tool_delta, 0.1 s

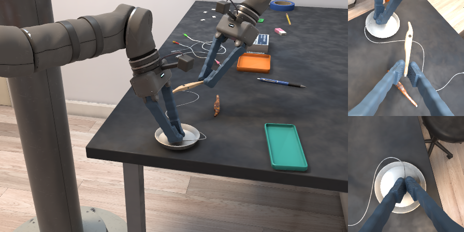R 5 468 765, 35 93 -12, -32 0 -95, 0. L 83 405 921, -51 79 -33, -54 0 84, 6. Camera 487, 0 48 88, 100 0 0

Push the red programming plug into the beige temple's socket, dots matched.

R505499502500500500501 L500500500500500500494
